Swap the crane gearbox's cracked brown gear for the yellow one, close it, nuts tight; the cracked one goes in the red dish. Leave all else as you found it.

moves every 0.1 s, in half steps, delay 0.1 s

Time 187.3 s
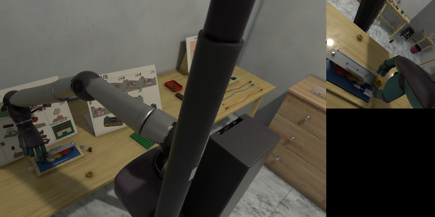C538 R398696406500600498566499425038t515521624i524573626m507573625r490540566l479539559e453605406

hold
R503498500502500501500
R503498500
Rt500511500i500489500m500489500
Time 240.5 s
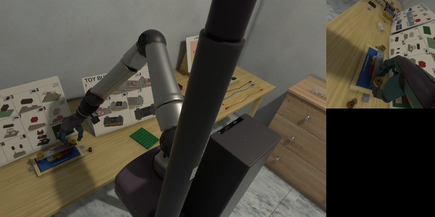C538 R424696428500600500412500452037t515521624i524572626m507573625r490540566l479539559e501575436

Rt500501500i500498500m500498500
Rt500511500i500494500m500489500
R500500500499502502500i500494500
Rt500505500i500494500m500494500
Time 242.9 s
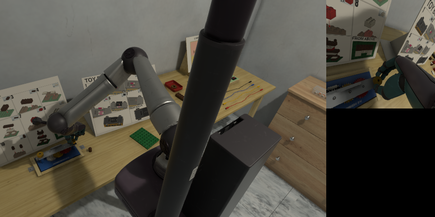C538 R424696428499600499520501598017t515531624i524563625m506562625r490542556l478542551e486594436

R500498497498662496500e452576479
R501498498497662497500e461560481
R500498500498662499500
R502498501498660499500
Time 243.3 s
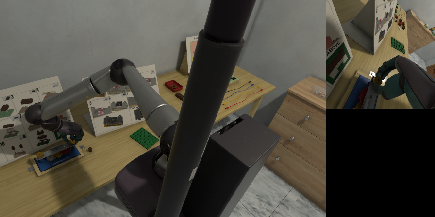C538 R424696428499600500587501550017t515531624i524563625m506562625r490542556l478542551e477605433

R502498501498660499500
R502496501498660499500
R502496501498660499500
R502496501500660500500
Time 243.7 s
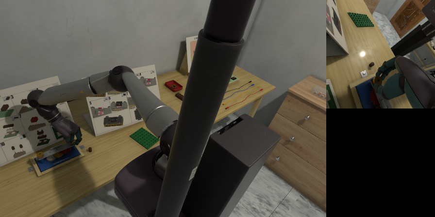C538 R424696428500600500595500467017t515531624i524563625m506562625r490542556l478542551e478612434

R503496503499662502500
R502496501499662502500e629514562
R502496501499662502500
R503496500499662502500
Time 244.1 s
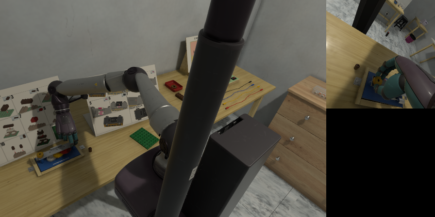C538 R424697428500600501538501408017t515531624i524563625m506562625r490542556l478542551e492615442

R503496500499662502500
R504494501497662503500
R504494501497662503500
R503496500499654504500
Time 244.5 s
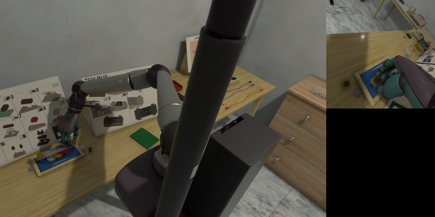C538 R424697428501600501455501410017t515531624i524563625m506562625r490542556l478542551e514612448

R503500497500646503500
R503500497499614504500t502518494i498491496m500492497r500501500
R501498498499572504500
hold
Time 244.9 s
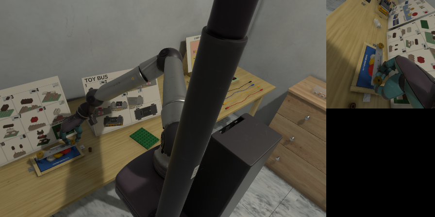C538 R424697428501600499404501473017t514530624i523563625m506562625r490543556l478542551e515585444

hold
R503498500502504501500
hold
hold
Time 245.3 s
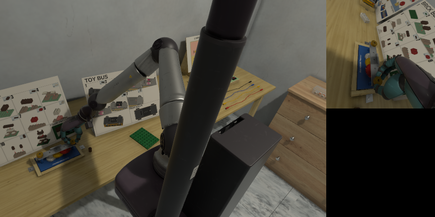C538 R424697428500600499402500483017t514531624i523563624m506562625r490543556l478542551e513582443

Rt503517495i499491498
R503494500502498501500t502508498i499496499m500496499
R503492500500492500500t500499500i500501500m500501500
R503492500500468500500t500498500i500502500m500502500e551562526
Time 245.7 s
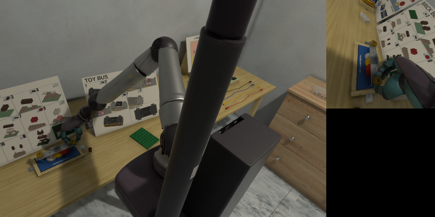C538 R424696428500600499402500482018t515530624i524563625m506563626r490543556l478542551e513582442

R502492501500440500500t500496500i500504500m500504500
R502494501502402501500t500492500i500509500m500510500r500499502l500499502
R502494501502374501500t500492500i500507500r500497504l501498503
R503496500500354503500t500495500m500505499r500498506l501498506
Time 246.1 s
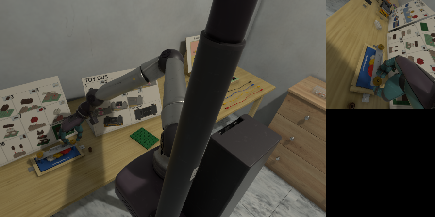C538 R424696428500600500413501451032t514524624i524570625m506570626r490542557l478541552e521595447

R501498498499344502500r500500504l500500504
R501498496497340500500r500500503l500500503
R500498497497340500500r500500502l500500502
R500498497498340499500r500500502
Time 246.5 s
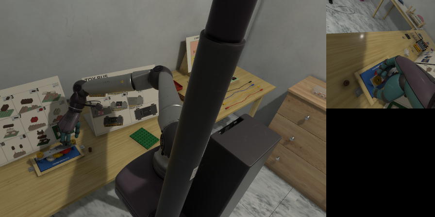C538 R424696429499600501475500403037t514520624i524573625m506573625r490541563l478540557e513614448

R500498497498340499500r500500502
R500498497501340498500r500500502l501500501
R500498497501340498500
R501496498504340498500l500499501
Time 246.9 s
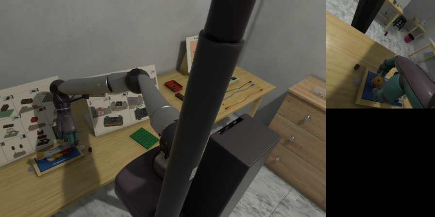C538 R424696428498600499556500417037t514520624i524573625m506573625r490541565l479540559e492617441

R501496498504340498500l500499501
R501496498504340498500e440436456
R501498498503338500500
R501498498503338500500
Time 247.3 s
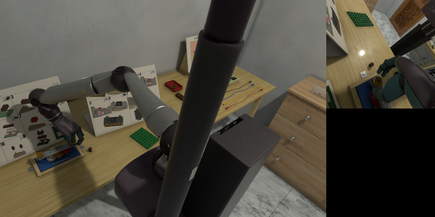C538 R424696428499600499599501487037t514520624i524573625m506573625r490541566l479539560e479612434

R503498497503340500500
R503498497503340500500
R503498497503340500500
R504498495503340500500
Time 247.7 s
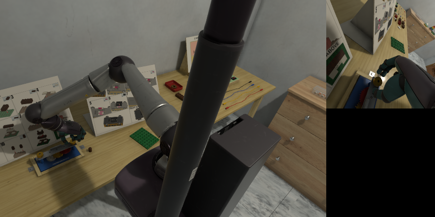C538 R424696428499600499575501566037t514520624i524573625m506573625r490541566l479539560e477600432

R504498495503340500500
R507498495502342501500e575434526
R505498497502342501500e590438531
R507498498502342501500
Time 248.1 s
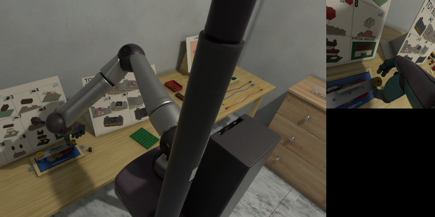C538 R424696428500600500500500600037t514520624i524573625m506573625r490541566l479539560e485589434

R507498498502340501500e610450530
R508498499502340501500
R508498499499340502500
R507498501499340502500
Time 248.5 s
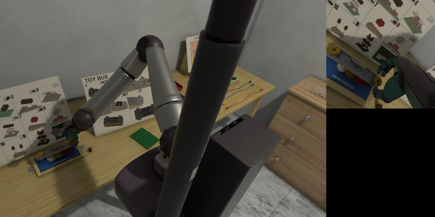C538 R424696428500600500425500566037t514520624i524573625m506573625r490541566l479539560e500581438

R506498502500340503500
R502498501500340503500
R500498503499350502500e470504492
R502498501500388500500
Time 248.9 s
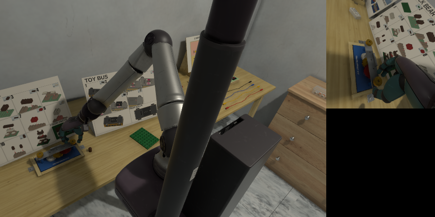C538 R424696428499600500401499487037t514520624i524573625m506573625r490541566l479539560e506575437

R503498503
hold
R502498501497492500500
hold
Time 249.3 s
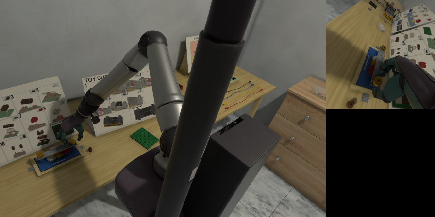C538 R424696428500600500413500451037t514520624i524573625m506573625r490541566l479539560e502576436

hold
R500498500500500500500
Rt501506500i500496500m500495500
R500500500t501511500i500490500m500489500
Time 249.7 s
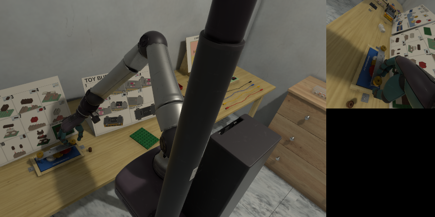C538 R424696428500600499413499451037t514520624i524572625m506573625r490541566l479539560e502576437

R500502500t500508501i500493501m500493501
R500502500500502500500t500505499i499499500m500499500l500500499
Rt501511497i499497499m500497498r500500497l501500498
R501500498500504500500t502516495i499494498m500494497l501500497
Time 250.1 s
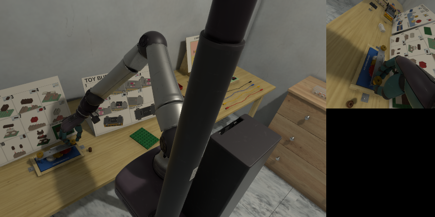C538 R424697428500600500413500451022t515529624i523566625m506565625r490541566l478539559e502576437

R501498498500504500500t501508498i500496499m500497499r500500497
R501498498500508500500t501508498i500496499m500497499r500500497l501500497
R501498498500512500500t501509497i499495499
R503498497500526500500t502512497i499493499m500495499r500500497l501501498
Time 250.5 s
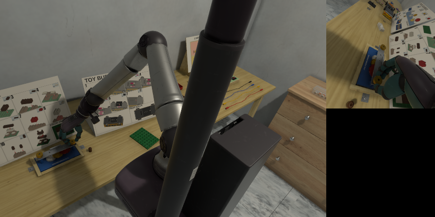C538 R424697429500600499412500453019t515531624i524565625m506564624r490541561l479539556e502576437

R504498498500540500500r500500497l500500498
R504498498500566500500i499493498m500494498l500500498
R504498498500588500500t502513496r500501497l500500498
R504498498500604500500t503514496i499493498l500501498
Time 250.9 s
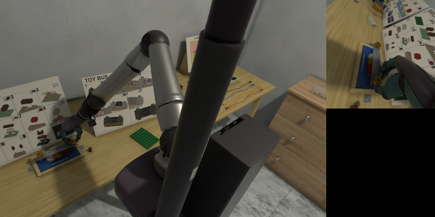C538 R424697428500600499403500475018t514531624i524564625m506563625r490540559l479539553e504575437

R504498498500610500500t503517495i499492498m499494498e520522517
R504498498500612500500t503518494i499491497m499493497r500501499l500501499
R504498498500614500500l500501499
R503498497501614498500t503519494i498490497m500492497r499501499e462536504
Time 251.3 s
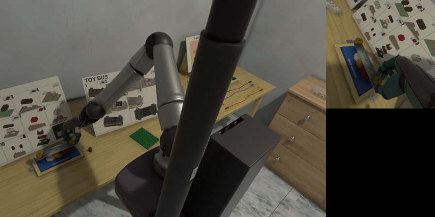C538 R424697428499600499405500532017t515532624i524564625m506563624r490542557l479540551e507577439

R501498498501614498500r499501499l500501500
R503500497500614497500
R501498498501614498500e418538481
R501498498501614498500
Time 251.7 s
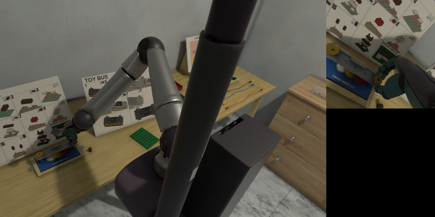C538 R424697428499600499440500580017t515532624i523565625m506563624r490543556l478541551e501582439

R501498498501614498500
R501498498500616497500
R501498498500616497500e432550478
R501500498498616499500
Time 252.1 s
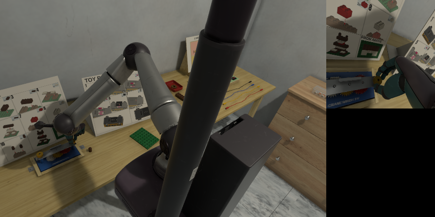C538 R424697428499600499497501600017t515531624i523564625m506562624r490543556l478542551e489588436

R501498498500614500500
R500498500500614500500
R500498500500614497500
R500498500500614497500
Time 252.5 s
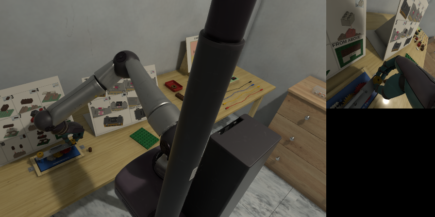C538 R424697428499600500554501584017t515531624i523564625m506563624r490543556l478542551e480596433

R500498500498614499500e477558493
R502498501498614499500
R502498501498614499500
R502498501498614499500
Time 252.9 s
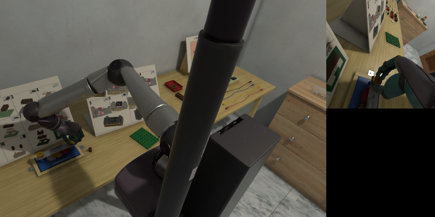C538 R424697428499600500593501538017t515531624i523564625m506562624r490543556l478542551e476604432

R503498500500614500500
R504498501500614500500
R504498501500614500500
R504498501498614499500
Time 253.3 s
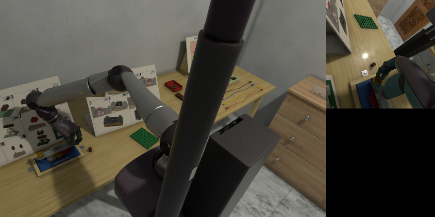C538 R424697428500600500598500478017t515531624i523564625m506562624r490543556l478542551e476610432

R504498501498614499500
R504498501499614502500
R504496501499614502500
R502496501499614502500
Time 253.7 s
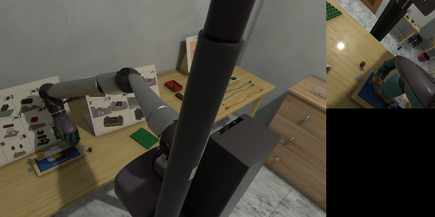C538 R424697428500600500568500427017t515531624i523564625m506562624r490543556l478542551e483614437

R503496500499614502500
R503496500499614502500
R503496500499614502500
R503498500499614502500
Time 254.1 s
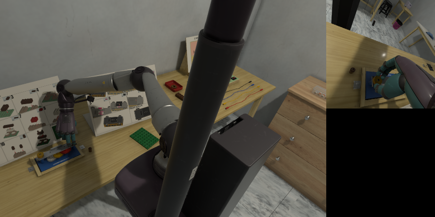C538 R424697428500600500514500401017t515531624i523564625m506563624r490543556l478542551e496615443

R501498498499616502500
R503498497499616502500
R503498497499616502500
R503498497499614502500
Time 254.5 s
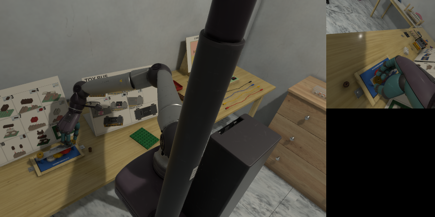C538 R424697428501600500455500411017t515531624i523564625m506563624r490543556l478542551e512611448

R503498500499612502500
R503498500500604503500
R503498500502594501500
R501498498502580501500
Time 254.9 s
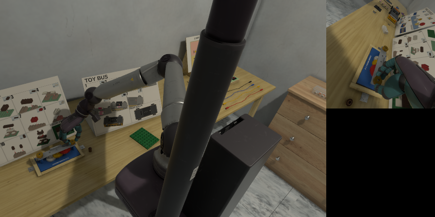C538 R424697428501600499413500451017t514532624i523564625m506563625r490543556l478542551e521600448

R501498498500566503500
R501498498500546503500t506519494i499490497
hold
hold
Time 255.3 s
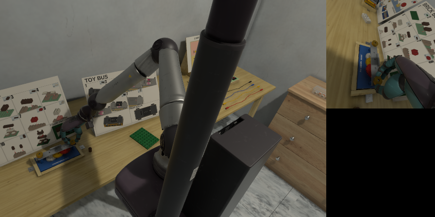C538 R424697428500600499402499482017t512531624i524563625m506564625r490543556l478542551e513583443

Rt508520493
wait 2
Rt506515496i498493498m500494498
Rt502505499i499498499m500498499
Rt500499500i500501500m500501500
Rt500497500i500503500m500503500
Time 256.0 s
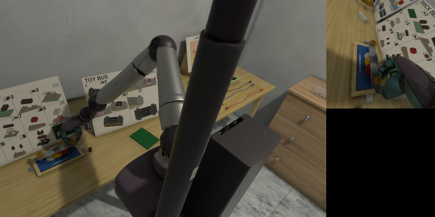C538 R424697428499600500401499485019t512530624i524564625m506564625r490543556l478542551e511580441

Rt500495500i500505500m500505500
Rt502490500i500509500m500509500r500500503l501498502
Rt502492500i500506500m500506500r500499504l501498506
Rt502496500r500498507l500499504
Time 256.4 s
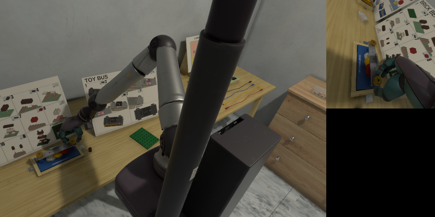C538 R424697428499600500401499485034t513523624i524571625m506571625r490542557l478540552e511580441

Rr500499504l500499503
Ri499500500r500501503l500500502
Rr500500502
Rr500500502l501500502
hold
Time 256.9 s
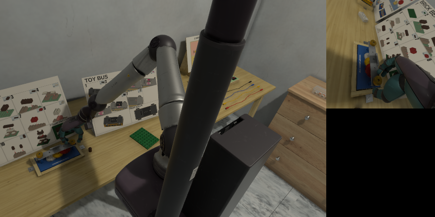C538 R424697428499600500401499485037t514521624i523573625m506573625r490541564l478539558e511580441

Rr500500502l500500502
Rl500500501
Rr500499501
hold
Rt501494500i500506500m500506500
Rt501489500i500512500m500512500
R501498498
hold
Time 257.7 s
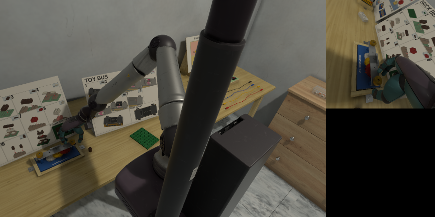C538 R424697428499600500401499485048t515516624i523578625m506579625r490540566l478539559e511580441

hold
hold
R501494498
R501478498
R504454498
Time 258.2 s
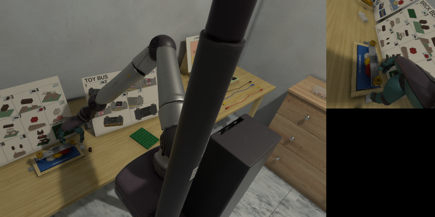C538 R424696428499600500401499485060t515510624i523584625m506585625r490540566l478539559e511580441

R518430495506496505500
R536412489512490513500
R568408477523480528500
R596412470534470543500
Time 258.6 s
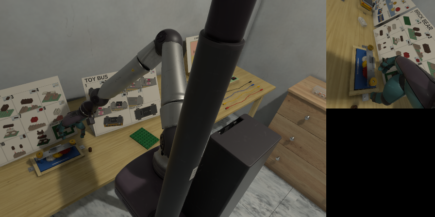C538 R427686428496600503402496482060t515510624i523584625m506585625r490540566l478539559e515573439

R613422466543464551500
R614430464549460553500
R604440466555460553500e669512478
R590450470559462551500e650524475
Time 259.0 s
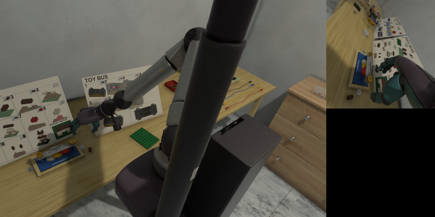C538 R442674424469593522410479462060t515510624i523584625m506585625r490540566l478539559e539568436

R576462474561464548500
R561472479560468544500
R540482485545476534500
hold
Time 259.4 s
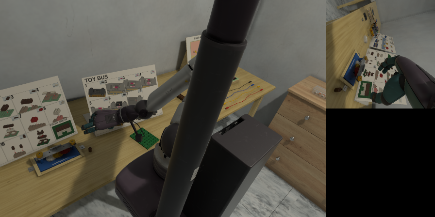C538 R452667421443571540425474439060t515510624i523585625m506585625r490540566l478539559e559571432

hold
hold
hold
hold
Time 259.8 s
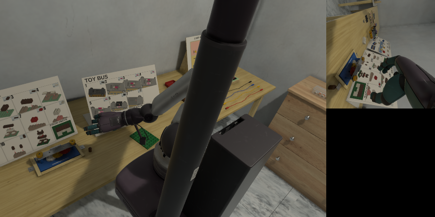C538 R454666420437565543430475434060t515510624i523584625m506585625r490540566l478539559e564574431

R501500498
hold
R501502498
hold
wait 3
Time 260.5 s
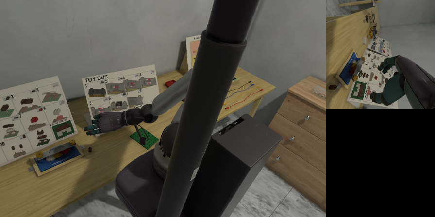C538 R454667420437565543430475434060t515510624i523584625m506585625r490540566l478539559e564574431

hold
hold
hold
hold
